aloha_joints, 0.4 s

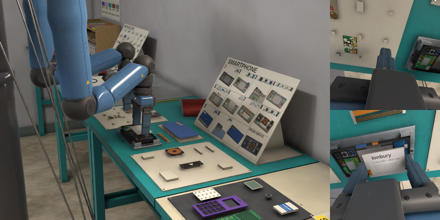R joints -32 -3 111 3 -109 33, 350 -36 55, -5 2 -100, 0 -100 -2, 78. L joints -9 -9 118 0 -110 9, 370 168 68, 0 0 -100, -1 -100 0, 0. Torso joints 702. Base. Camera -170 -1396 585, 39 87 -31, 91 -41 0
[-0.162, -0.150, 2.066, 0.000, -1.918, 0.155, 0.00, -0.556, -0.056, 1.930, 0.049, -1.904, 0.570, 0.83, 0.702, 0.000, 0.000, 0.000]

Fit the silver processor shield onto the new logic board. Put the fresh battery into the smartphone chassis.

[-0.161, -0.149, 2.066, 0.001, -1.917, 0.155, 0.00, -0.599, -0.031, 1.881, 0.059, -1.875, 0.616, 0.81, 0.702, 0.000, 0.000, 0.000]
